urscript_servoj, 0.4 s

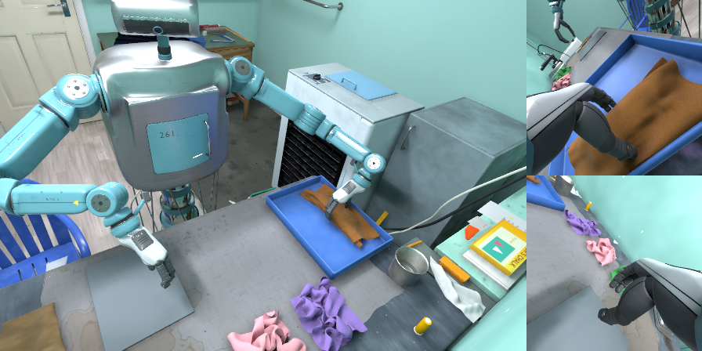R joints 58 57 -64 122 40 -62 46, 488 -198 133, 8 3 -100, 94 34 9, 45, tips 15 17 124, 21 76 125, 4 77 125. L joints 54 48 -40 42 94 -90 -108, 475 455 28, 1 5 -100, 0 100 5, 80, tips 16 3 124, 21 -92 125, 4 -92 125. Torso joints 318. Base. Camera 945 -253 814, -62 46 -64, 53 84 9
servoj([1.0083, 0.9906, -1.1184, 2.1228, 0.6984, -1.0883, 0.8007]) # right
rq_move(136) # right
set_thumb([0.015, 0.017, 0.124]) # right
set_index([0.021, 0.076, 0.125]) # right
set_middle([0.004, 0.077, 0.125]) # right
servoj([0.9431, 0.8452, -0.6978, 0.7410, 1.6400, -1.5741, -1.8917]) # left
rq_move(43) # left
set_thumb([0.016, 0.003, 0.124]) # left
set_index([0.021, -0.092, 0.125]) # left
set_middle([0.004, -0.092, 0.125]) # left
set_torso([0.318])
set_base([0.000, 0.000, 0.0000])

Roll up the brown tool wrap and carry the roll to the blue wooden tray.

servoj([1.0112, 0.9861, -1.1186, 2.1189, 0.7004, -1.0911, 0.7987]) # right
servoj([0.9458, 0.8217, -0.6961, 0.6933, 1.6487, -1.5802, -1.9299]) # left
rq_move(80) # left
set_thumb([0.014, -0.006, 0.125]) # left
set_base([0.000, 0.000, -0.0002])
